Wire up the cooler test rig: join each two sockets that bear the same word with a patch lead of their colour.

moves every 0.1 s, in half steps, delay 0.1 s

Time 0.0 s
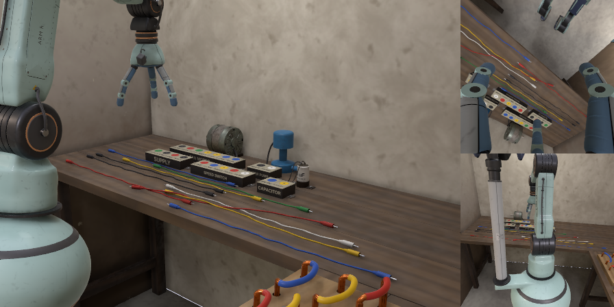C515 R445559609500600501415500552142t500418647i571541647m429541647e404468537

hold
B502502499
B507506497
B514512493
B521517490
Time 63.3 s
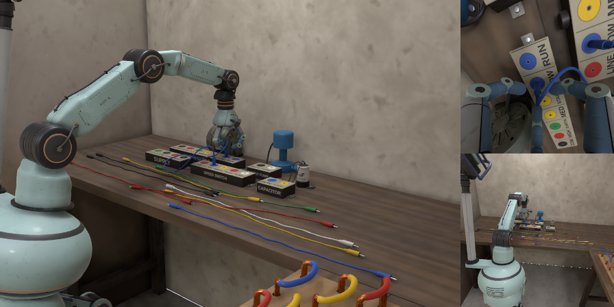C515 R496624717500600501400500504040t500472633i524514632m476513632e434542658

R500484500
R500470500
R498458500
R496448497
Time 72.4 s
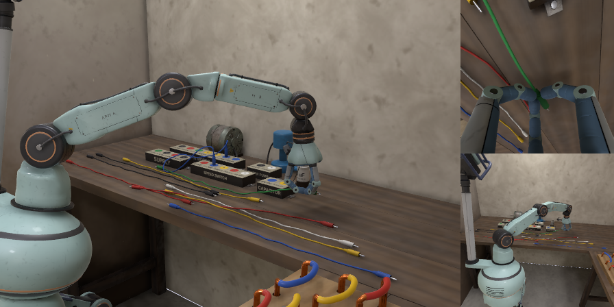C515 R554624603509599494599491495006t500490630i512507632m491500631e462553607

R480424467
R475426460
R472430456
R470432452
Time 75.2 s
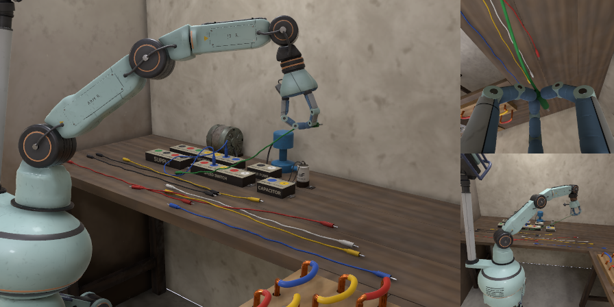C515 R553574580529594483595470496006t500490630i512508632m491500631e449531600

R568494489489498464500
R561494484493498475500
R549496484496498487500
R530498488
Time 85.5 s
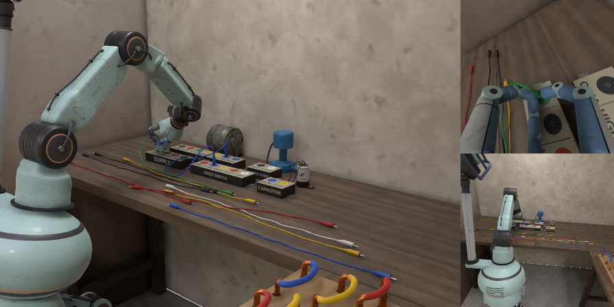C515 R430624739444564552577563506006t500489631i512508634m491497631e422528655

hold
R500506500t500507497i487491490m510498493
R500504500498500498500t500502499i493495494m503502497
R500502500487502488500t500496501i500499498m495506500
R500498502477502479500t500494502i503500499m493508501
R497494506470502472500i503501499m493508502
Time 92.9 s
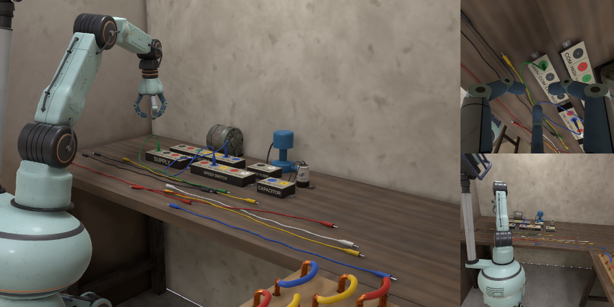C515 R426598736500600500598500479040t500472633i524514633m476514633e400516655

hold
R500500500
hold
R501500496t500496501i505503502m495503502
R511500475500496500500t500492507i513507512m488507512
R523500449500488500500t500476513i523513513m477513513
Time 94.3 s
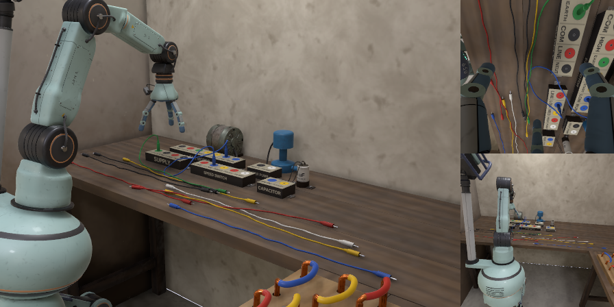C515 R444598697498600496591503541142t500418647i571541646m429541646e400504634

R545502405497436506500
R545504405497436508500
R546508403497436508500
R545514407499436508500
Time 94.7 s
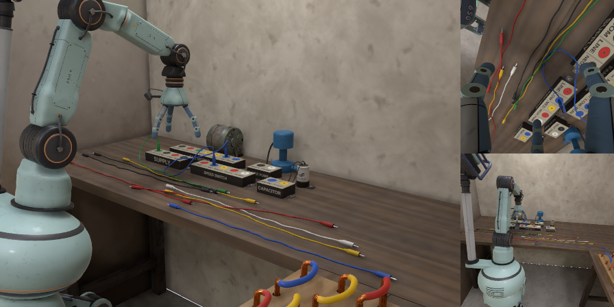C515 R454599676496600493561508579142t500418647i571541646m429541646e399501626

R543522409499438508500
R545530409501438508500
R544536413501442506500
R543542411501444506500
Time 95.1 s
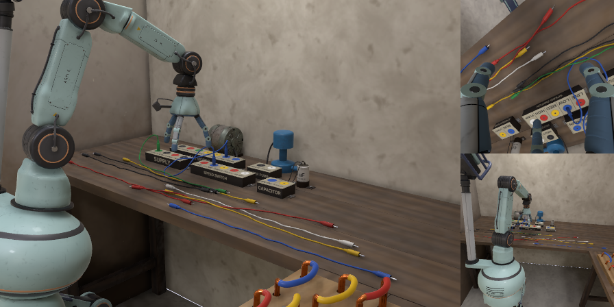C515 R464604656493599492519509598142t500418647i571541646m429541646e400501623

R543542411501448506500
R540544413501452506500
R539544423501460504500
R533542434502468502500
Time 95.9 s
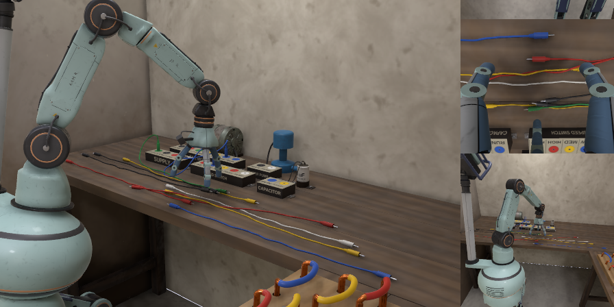C515 R478621627491599491469506595142t500418647i571541646m429541646e414506622

hold
hold
hold
R503516496
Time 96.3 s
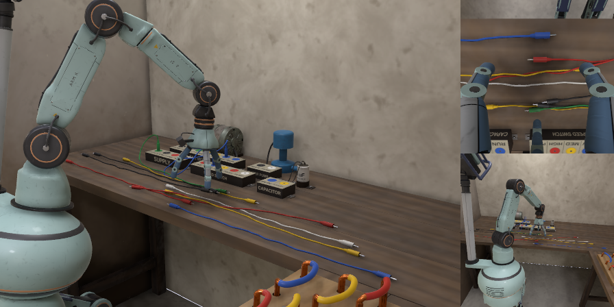C515 R478622627492599491469506595142t500418647i571541646m429541646e415506622

R505532493
R505538495
R501536496
R498528498
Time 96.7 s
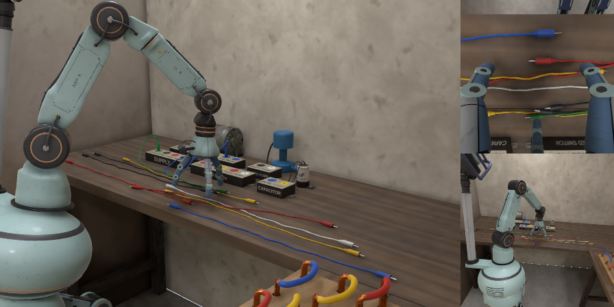C515 R479628626492599491469506595142t500418647i571541646m429541646e418508622

R498520500
R500512502
R501506504
R505502509
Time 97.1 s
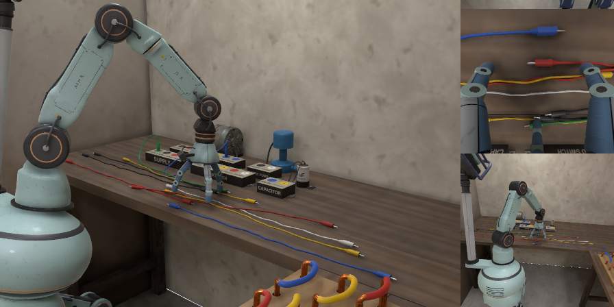C515 R478632626492599491469506595142t500418647i571541646m429540646e421510623

R506502515
R506502517
R506502517
R506502515
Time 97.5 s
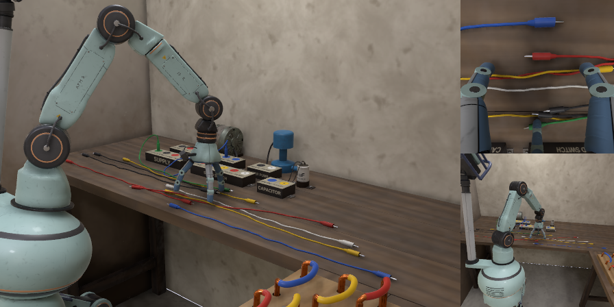C515 R479633629492599491469506595142t500418647i571541646m429540646e422510624

R507500511
R503498506
R500494502
R498484498
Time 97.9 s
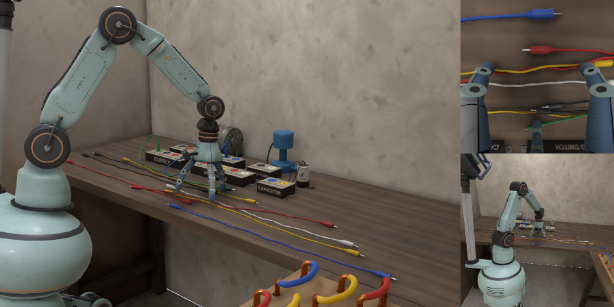C515 R480632631492599491469506595142t500418647i571541646m429540646e423511625

R497474495
R495464493
R495458495
R498462498
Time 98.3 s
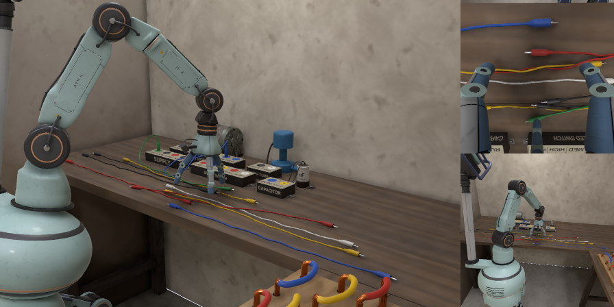C515 R480626630492599491469506595142t500418647i571541646m429540646e419509623

R500470498
R500484498
hold
hold
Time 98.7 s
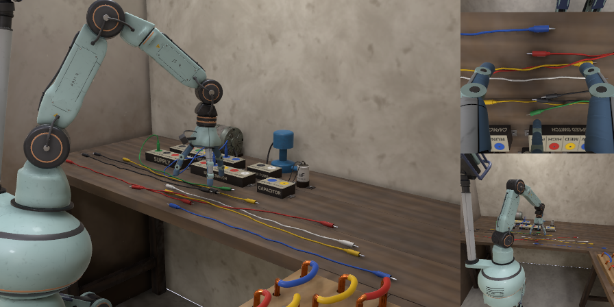C515 R479621630492599491469506595142t500418647i571541646m429540646e416507622

hold
R497522508
R496542512
R496546512
R497542510
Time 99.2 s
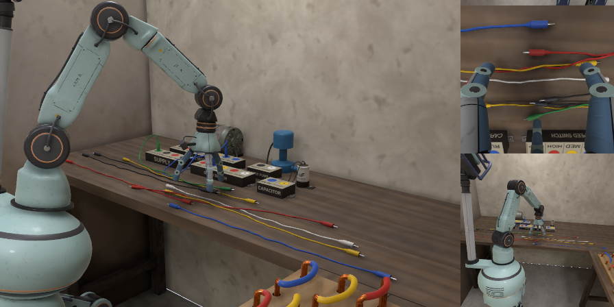C515 R479627631492599491469506595142t500418647i571541646m429540646e418508623

R497534506
R498526502
R496516499500498500500
R494510497
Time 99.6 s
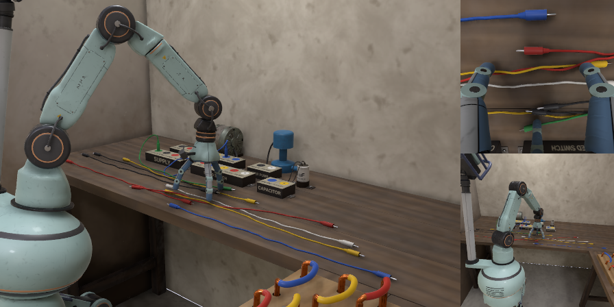C515 R478633632492599491469506595142t500418647i571541646m429540646e422511625

R493504493
R489502488
R488500486m502500501
R486500486
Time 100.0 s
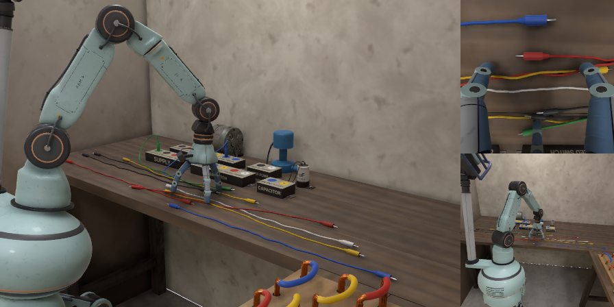C515 R476634631492599491468506595142t500418647i571541646m427542646e421510625

R486500486
R488500486m503499502
hold
R498496498
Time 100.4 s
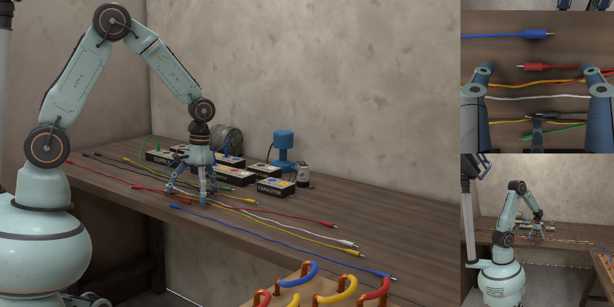C515 R474634628492599491468506595142t500418647i571541646m428542646e419509623

R502484502
R503470505
R505458505m500500499
R510454503m499500499
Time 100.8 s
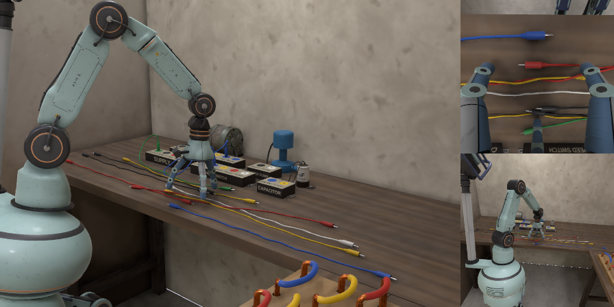C515 R474629628492599491468506595142t500418647i571541646m430541648e417508623

R510460503
R506470503
R502484500
hold
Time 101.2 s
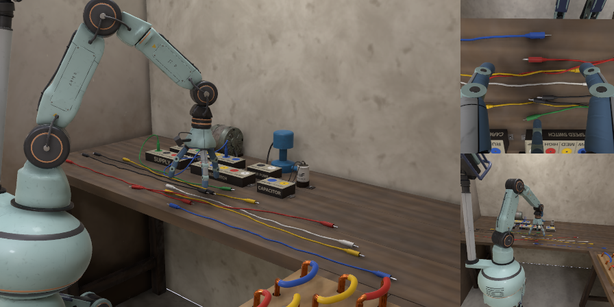C515 R476621629492599491468506595142t500418647i571541646m429541647e414506622

hold
hold
R516492514498506500500t500512500i489494500m510494500
R534484531499514496500
R548484545500530488500t500511500i490494500m509495500
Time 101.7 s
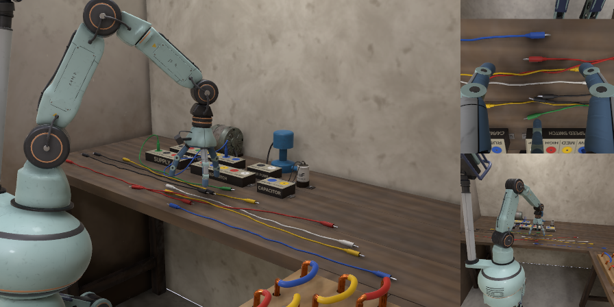C515 R477620630492599490470507595141t500421647i568539647m432539647e414506622

R554490550500548482500t500507500i490494500m509495500
R557496552503558478500t500506500i490494500m509495500
R555502552507560479500t500505500i490494500m509495500
R554510550509556481500t500506500i490494500m509495500
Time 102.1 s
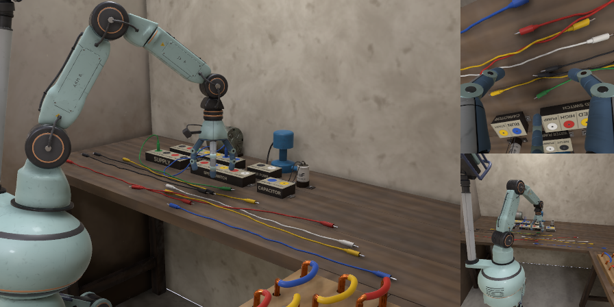C515 R488618640500600492502508600111t500435647i553531647m445532647e418509625

R546518545508544485500t500507500i490494500m509494500
R536520533505526491500t500508499i490494499m509494499
R527520524t500508499i490494494m510494498
R514514512t500509500i490494491m510494494
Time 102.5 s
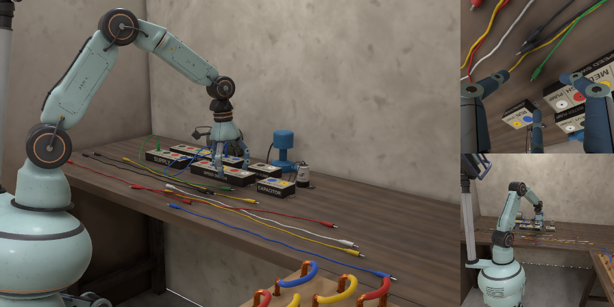C515 R499621650509600495535501594088t500443647i541524647m456525647e423513629

Rt500509500i489494487m510494490
Rt500511496i490494491m511494488
Rt500512492i490495495m510495492
Rt500512489i492495499m510495496
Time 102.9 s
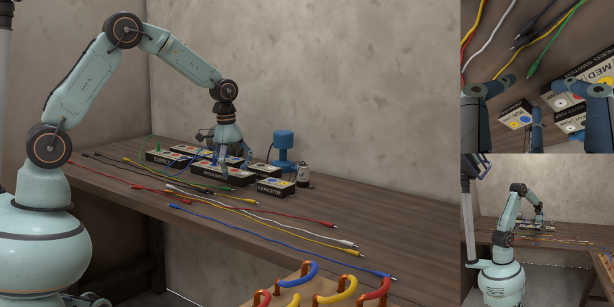C515 R501623652509599496535501593058t500455645i527516634m470517637e425514630

Rt500513490i495497500m508496499
Rt500509494i497498500
Rt500507498m503498500
Rt500505500
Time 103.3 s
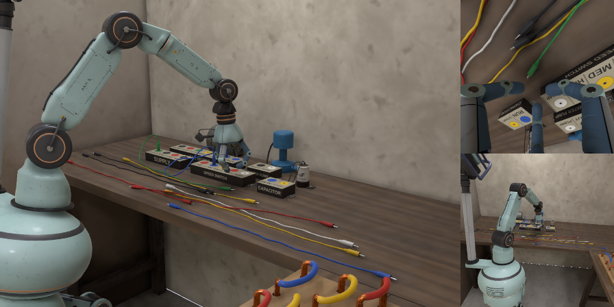C515 R501623652509599496535501594034t500471633i520511633m480512633e425514630

Rt500504500
Rt500496501i499500500m501499500
R498504500t500502500i500501500m500500499
R486526496502502500500t500503499i500501500
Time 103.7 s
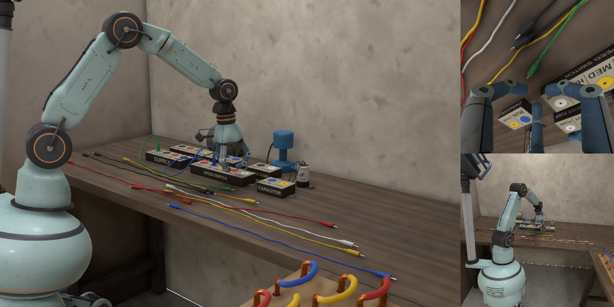C515 R501623652509599496535501594030t500475633i519511633m481511633e425514630

R475550492502504498500i501500500m499500500
R475560492
R479560493500502500500i500499500
R488548496
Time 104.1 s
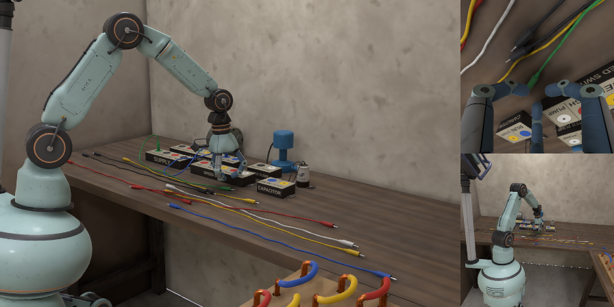C515 R496632651510599497537500593028t500478633i519511633m481511632e426515630

R496534499
R498518500
hold
hold
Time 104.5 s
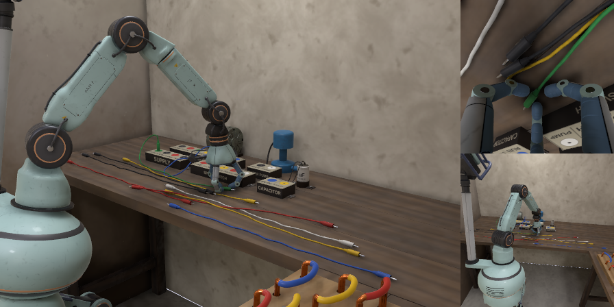C515 R495640650509599497538500593027t500478632i518510631m481511633e429518631

Ri501501502
Ri502501502
hold
Ri502501503
hold
Rt500505500i498498502m504498500
Ri497498501
Rt500504500i497498501m505498500
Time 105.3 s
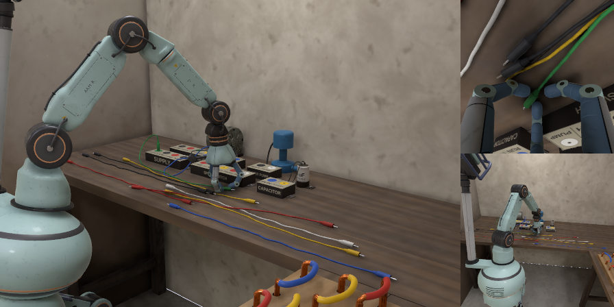C515 R495639650509600497538499593024t500481632i517510632m482510633e429518631

Rt500504500i497498501m505498500
Ri497498501m504498500
Rt500498500i497498501m500499500
Ri497498501
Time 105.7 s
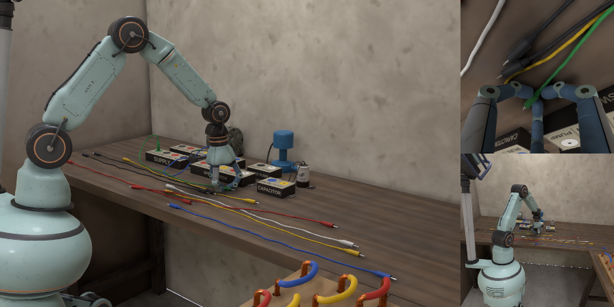C515 R495640650509599497538500593015t500484632i513508631m487508633e429518631

Ri497498501
Ri497498501
Ri497498501
Ri497498501
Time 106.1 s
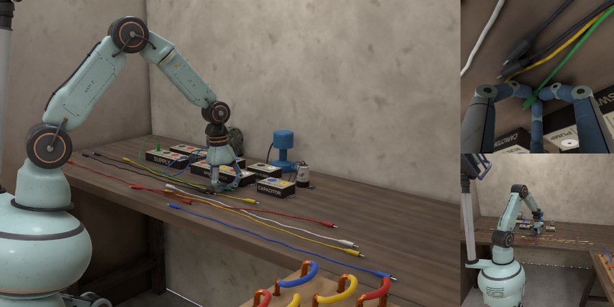C515 R495640650509599497538500593014t500482632i509505632m486508633e429518631

Rt500504499i498498498m505498497
Rt500507497i494496495m510495494
Rt500510495i491494492m512493491
Rt500509495i490494492m510494493
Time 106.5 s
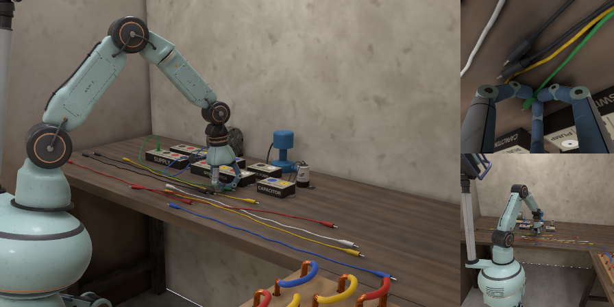C515 R495640650509599496538500593007t500484632i506505630m491507630e429518631

Rt500509495
Rm508493494
Rt500509495
Ri491493493
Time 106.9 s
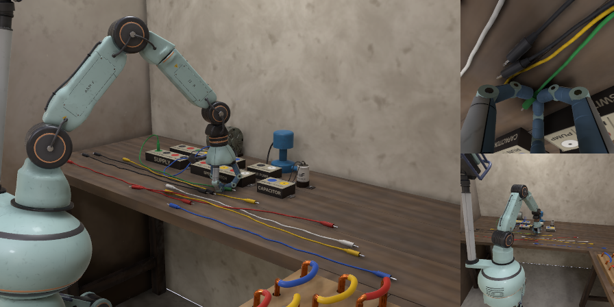C515 R495640650509599496538500593006t500484631i505505630m492507630e429518631

hold
hold
R500496500
R500490500
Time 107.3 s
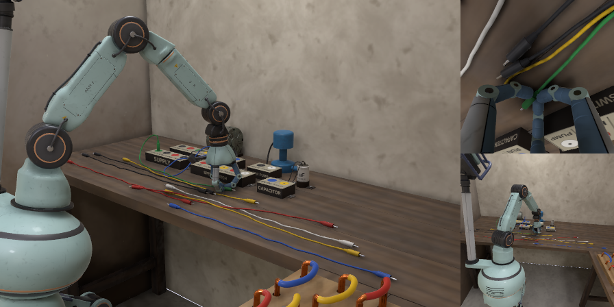C515 R495640650509599496538500593005t500484631i505505630m492506630e429518631

R500484500t500509496i493494494m507494494
R500480500t500507497i495495496m505495496
R500478500
R500480500
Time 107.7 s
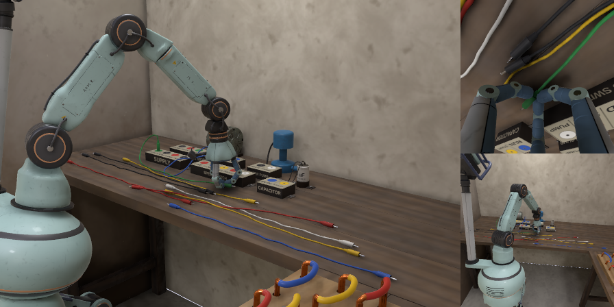C515 R495636650510599496538500593006t500484632i505505631m492507631e427516631

R500482500
R500484500
hold
hold
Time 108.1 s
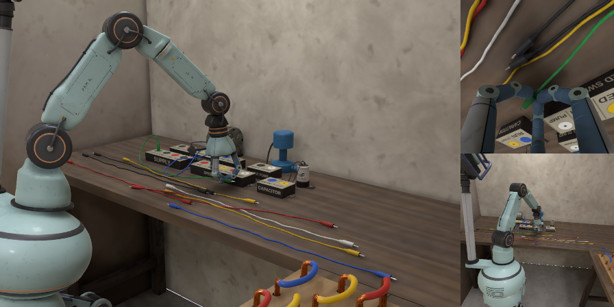C515 R495632650510599496538500593006t500484632i505505631m492507631e425515630

hold
R497478504
R493450507
R486426510504504501500
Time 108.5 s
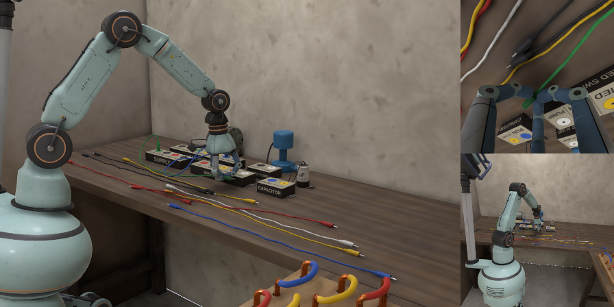C515 R494629651509599496538500593006t500484632i505505631m492507631e424514630

R484412514508506503500
R477404519509508505500t500508496i494494495m506494495
R468406526511510508500t500509495i493494494m507494494
R454420542515512510500i492493493m508493493
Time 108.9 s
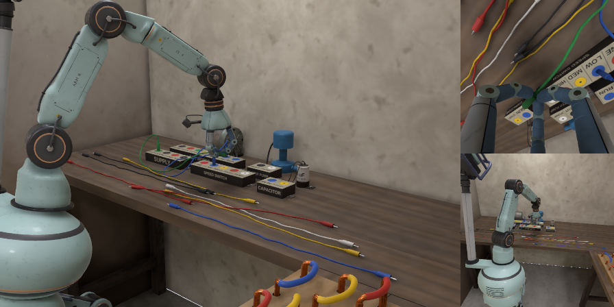C515 R490610654507600502542495590006t500484632i505505631m492507631e415507626

R440440556517512510500t500510494i491492492m509493492
R428462565516514512500
R424482568516514512500
R421494572518514513500
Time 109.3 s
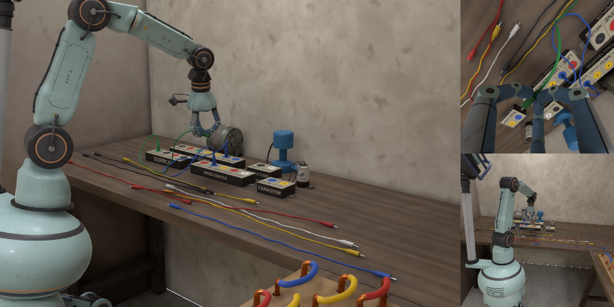C515 R476598667500599513552489585005t500485632i505505631m492507631e404502624

R419500574520514515500
R421500572520514515500
R422500570520516515500
R419498572522516517500
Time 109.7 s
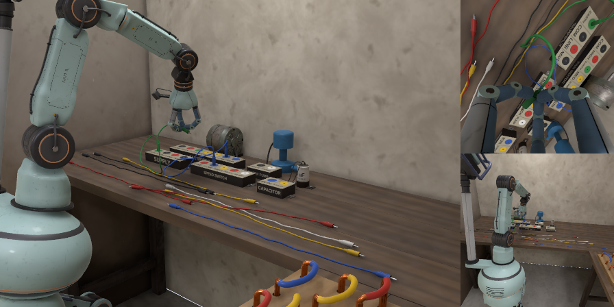C515 R459597683493596527562483577005t500485632i505505631m492507631e398500622

R419500574522514519500
R425500576522514517500
R432500582522514517500
R459500591522512519500
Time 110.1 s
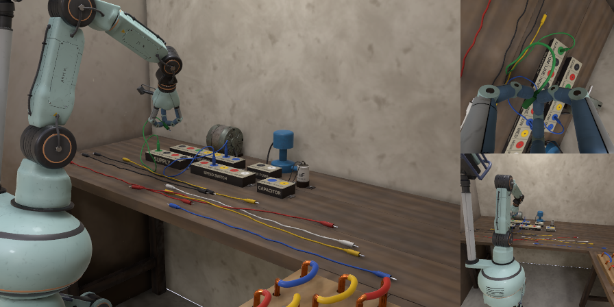C515 R441596700485589543572480566005t500485632i505505631m492507631e394499621

R492502600522512519500
R529504599522512519500
R556502591520512519500
R571502583520512517500
